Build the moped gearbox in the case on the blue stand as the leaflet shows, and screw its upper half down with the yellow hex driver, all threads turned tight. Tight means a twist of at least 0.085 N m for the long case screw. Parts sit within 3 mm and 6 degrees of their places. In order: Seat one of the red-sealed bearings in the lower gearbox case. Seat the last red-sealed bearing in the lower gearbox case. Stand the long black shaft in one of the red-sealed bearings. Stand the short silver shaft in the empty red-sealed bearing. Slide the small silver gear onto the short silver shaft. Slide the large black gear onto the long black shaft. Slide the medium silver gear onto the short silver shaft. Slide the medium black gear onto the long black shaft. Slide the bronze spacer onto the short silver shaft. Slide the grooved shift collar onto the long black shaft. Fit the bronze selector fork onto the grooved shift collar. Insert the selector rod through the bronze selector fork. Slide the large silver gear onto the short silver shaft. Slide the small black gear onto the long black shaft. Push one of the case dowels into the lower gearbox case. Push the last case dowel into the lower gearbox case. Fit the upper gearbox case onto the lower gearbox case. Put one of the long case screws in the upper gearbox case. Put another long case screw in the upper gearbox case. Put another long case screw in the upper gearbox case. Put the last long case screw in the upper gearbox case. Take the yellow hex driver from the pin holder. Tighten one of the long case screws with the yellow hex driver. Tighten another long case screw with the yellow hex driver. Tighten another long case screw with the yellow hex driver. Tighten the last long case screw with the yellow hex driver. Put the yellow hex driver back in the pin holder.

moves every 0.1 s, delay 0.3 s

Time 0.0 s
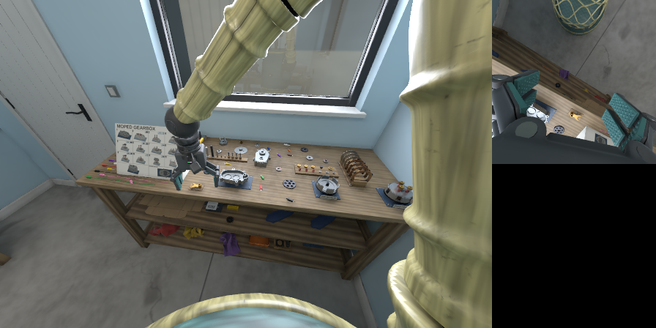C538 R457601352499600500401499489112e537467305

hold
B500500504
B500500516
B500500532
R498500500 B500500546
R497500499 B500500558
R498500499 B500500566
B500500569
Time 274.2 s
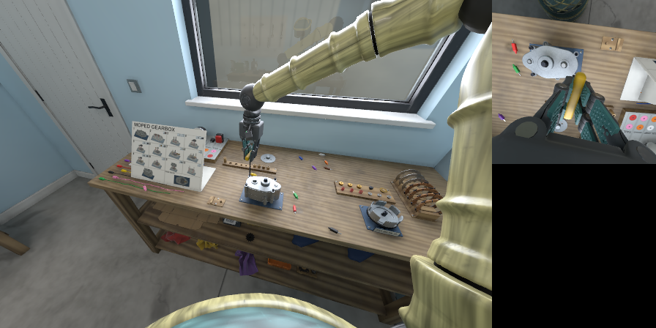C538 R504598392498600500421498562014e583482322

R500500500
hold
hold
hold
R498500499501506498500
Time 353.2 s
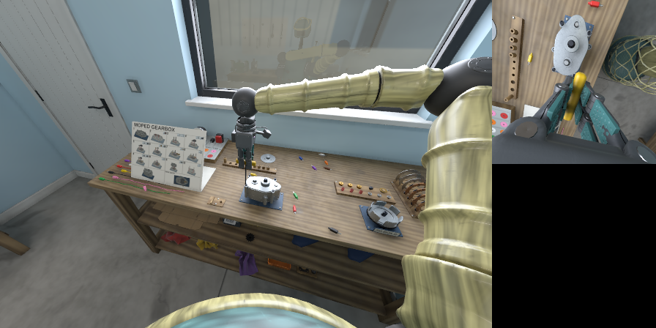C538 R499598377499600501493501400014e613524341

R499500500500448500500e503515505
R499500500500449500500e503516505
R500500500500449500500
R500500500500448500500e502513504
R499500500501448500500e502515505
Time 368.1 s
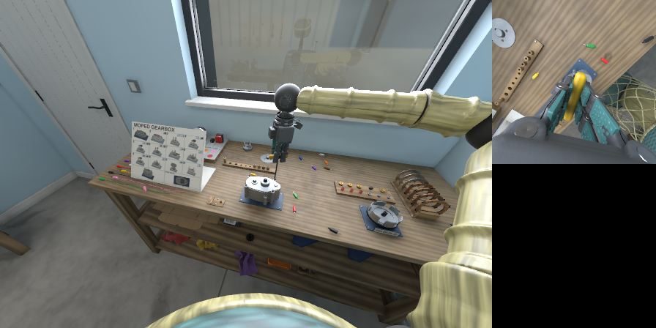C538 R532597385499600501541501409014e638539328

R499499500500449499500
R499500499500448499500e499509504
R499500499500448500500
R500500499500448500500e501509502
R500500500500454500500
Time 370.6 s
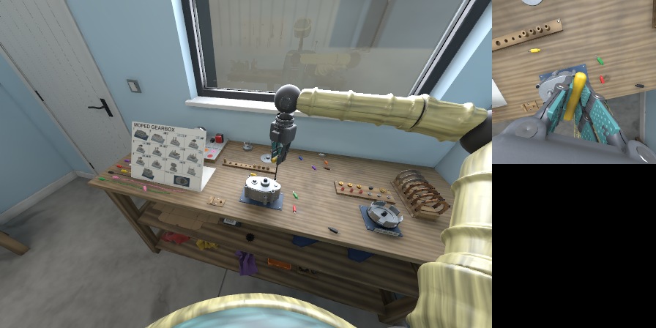C538 R532598385500600500545501411014e638540329

R500503501500551501500e500494497
R499503500501551501500
R499503500501552501500e500494497
R499503501501552501500
R499503501500552501500e500493497
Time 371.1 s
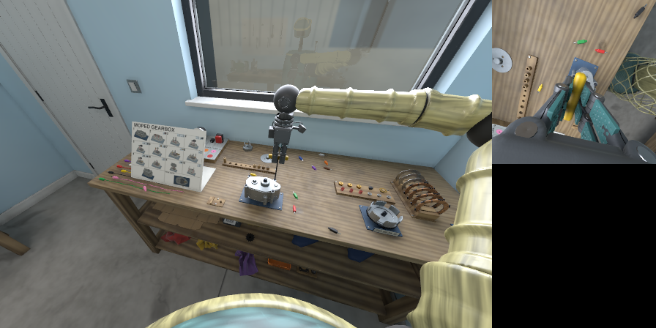C538 R532598385500600500462499407014e638535327

R500503501501552501500
R500503501501552501500e499492496
R499503501501552500500
R499503501501552500500e497491498
R499503501501552500500
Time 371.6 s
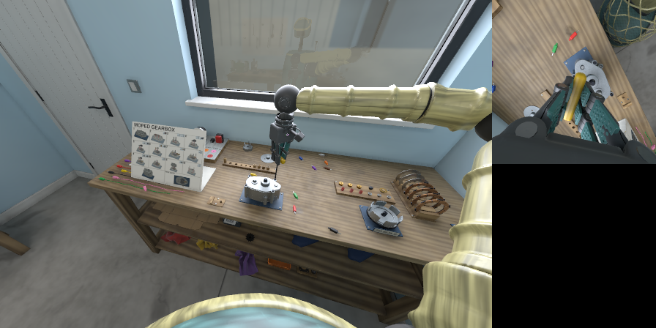C538 R532598385499600500402499478014e637531326

R500503501501552501500e498490496
R500503501501552501500e498491496
R500503501501554500500
R500503501500554500500e495487496
R499503501500554500500e495489497
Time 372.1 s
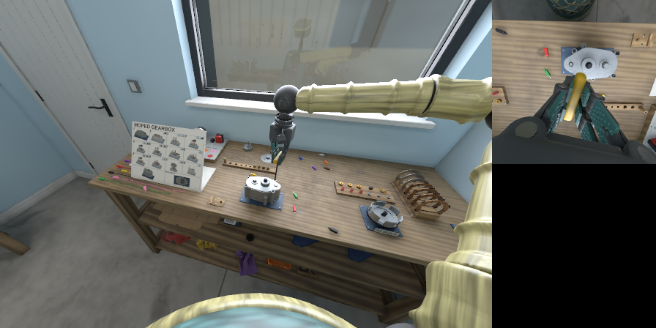C538 R532598385499600500426499567014e635525324

R499501500500540500500
R499497500501519500500
R499496500501492500500e502502500
R499497500500466500500e504510504
R500500500500452500500e504513505
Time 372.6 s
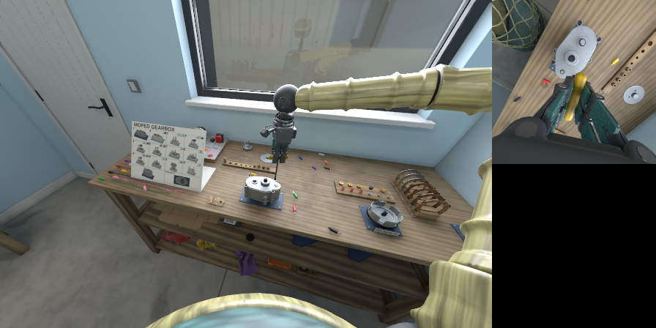C538 R532598385499600501503499600014e633518322

R500500500500449499500e505514504
R500500499500448499500
R500500499500448499500e504512504
R499499500500448500500
R499500500500448500500e504513504
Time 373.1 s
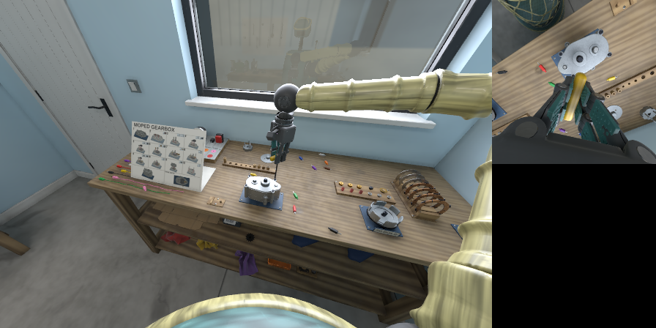C538 R532597385499600501429499570014e635524324

R500500500500449500500
R500500500500449500500e503512503
R500500500501449499500
R499500500501448499500e502511504
R499499500500448500500
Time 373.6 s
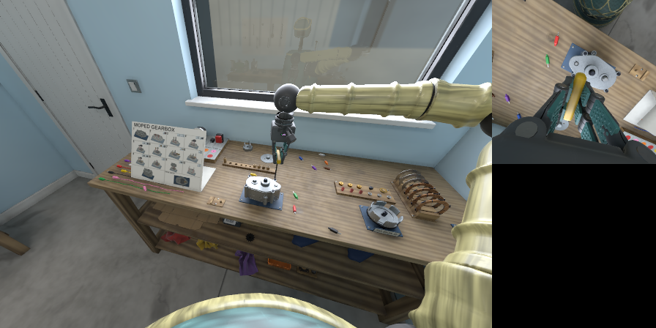C538 R532597385499600500402499479014e637531326

R500500500500448500500e502511503
R500500500500449499500
R500500499500449499500e501510504
R499499500500449500500
R499500500500448500500e502511503
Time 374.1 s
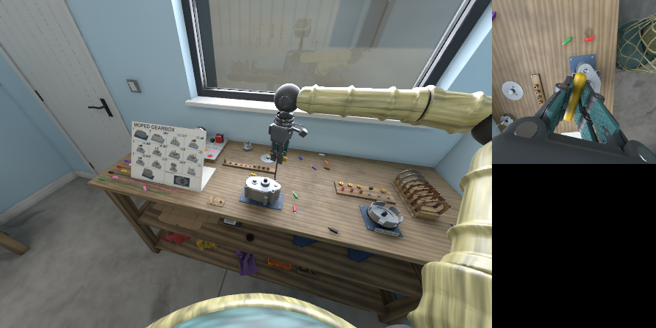C538 R532597385499600500463500407014e638536327

R499500500501447500500
R499501499501448500500e501509502
R499500499500448499500
R499499500500449499500e500508503
R499499500500449500500
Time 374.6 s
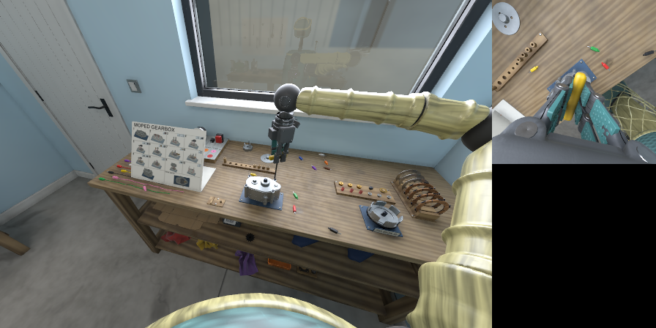C538 R532598385499600501548501412014e639542329

R500501499500448500500e501509502
R500499499500448500500
R500500500500448499500e501509503
R499500500500453499500
R499501500500467500500
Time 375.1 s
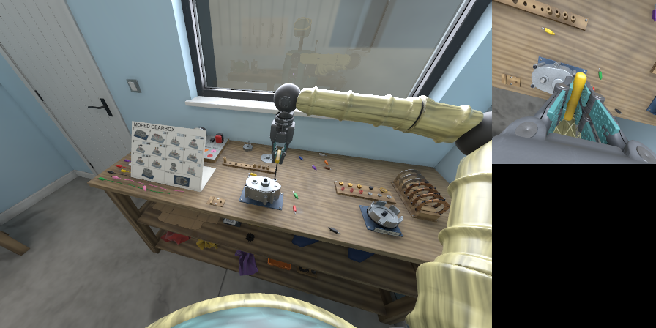C538 R532597385499600500600501501014e639545330

R500502500500482500500
R500503499
R499504499500498500500
R499504500
hold
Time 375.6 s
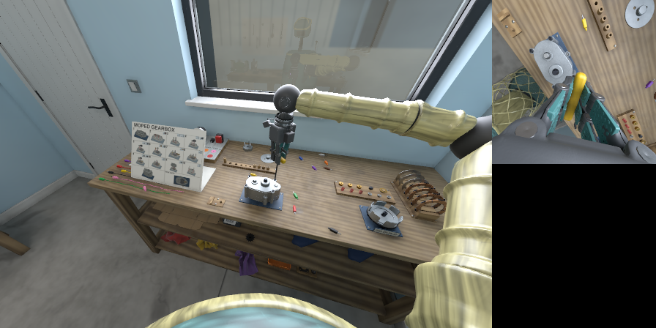C538 R532598385500600500586500551014e639548331

hold
R500503500500522501500e501502499
R500502500500544501500
R500502500500551501500e501494497
R500501500500551500500e500497499
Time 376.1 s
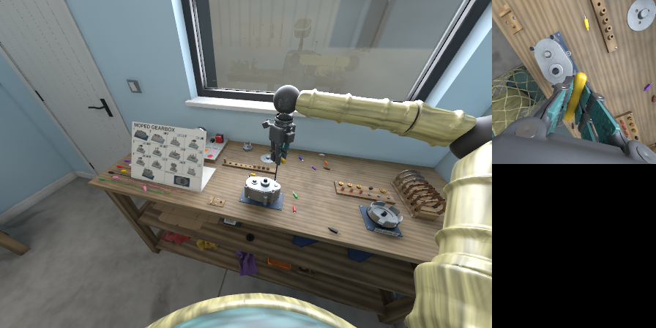C538 R532598385500600500591500541014e639548331

R499501500500551500500
R499501500500552500500
R499501500500552500500e500493498
R499501500500551500500
R500501500500551501500e500493497
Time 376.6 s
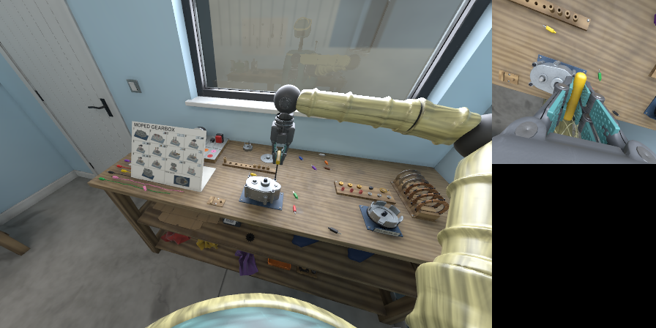C538 R532598385499600500586500449014e639543329

R500502500501552501500
R499502500501551500500e500495498
R499503500500550500500
R499503501500550501500e499494498
R500503501500551501500
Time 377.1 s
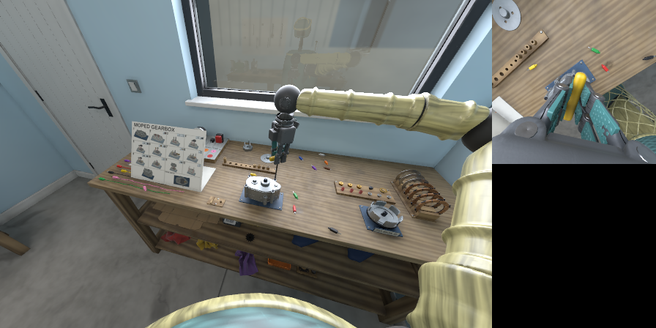C538 R532598385499600500516501401014e638540328

R500503501500551501500e500493497
R500503500500550501500
R499503500501550500500e500493497
R499503500501551500500
R500503501500551501500e498492497
